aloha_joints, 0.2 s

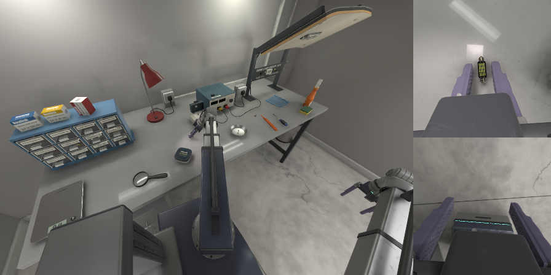R joints -18 148 184 0 -90 18, 747 53 827, 0 0 -100, 0 -100 0, 80. L joints 69 64 84 -33 -83 79, 136 756 866, -46 31 -84, 56 83 0, 26. Torso joints 576. Camera -11 77 1529, 25 66 -71, 93 -36 0
[1.208, 0.064, 0.084, -0.571, -1.445, 1.373, 0.32, -0.309, 0.148, 0.184, 0.000, -1.572, 0.309, 1.00, 0.576]

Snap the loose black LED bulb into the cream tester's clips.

[1.207, 0.064, 0.084, -0.572, -1.445, 1.373, 0.00, -0.309, 0.148, 0.184, 0.000, -1.572, 0.309, 1.00, 0.576]
